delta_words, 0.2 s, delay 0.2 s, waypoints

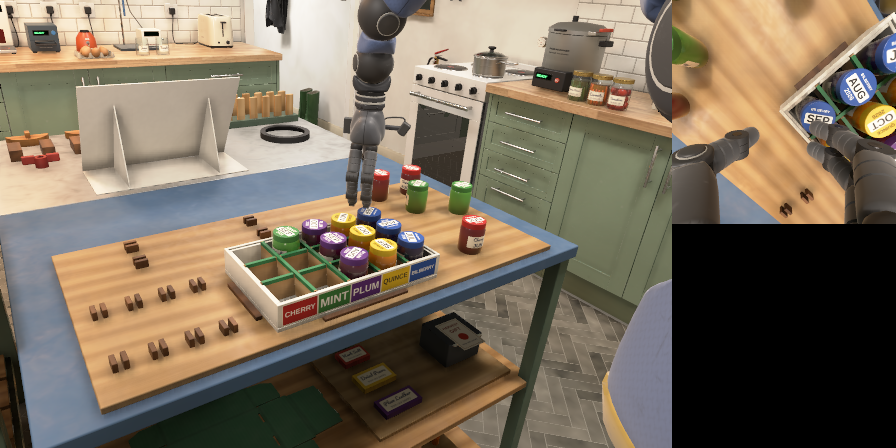R 76 407 1027, -1 100 -1, -20 -1 -98, 64, tips 0 -44 177, 15 42 178, -15 42 178. Base. Camera 525, 2 43 90, 100 -5 0

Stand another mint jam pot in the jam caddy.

R right 74 down 1 away 76 tipaway 0 open 1t500500500i500500500m500500500 B500500500
